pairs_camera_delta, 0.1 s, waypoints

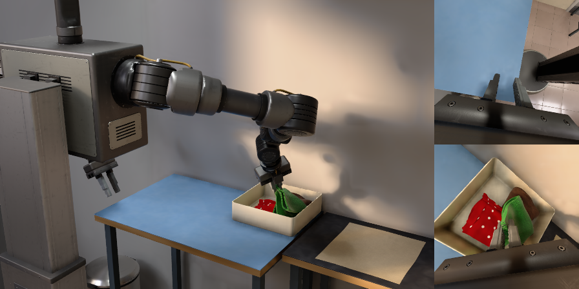R 203 150 1826, 22 68 70, 91 -40 11, 9. L -367 164 1882, 43 90 2, -56 28 -78, 30. Base. Camera 1640, -1 -95 -32

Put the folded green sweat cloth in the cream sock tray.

R: position x=-25 y=+34 z=+6 rotation rx=-1.2 ry=-1.1 rz=-1.8 grip=-2 | L: position x=+0 y=+0 z=-1 rotation rx=+0.8 ry=-0.4 rz=+0.2 | base forward=+0 left=+0 turn_left=-0.1
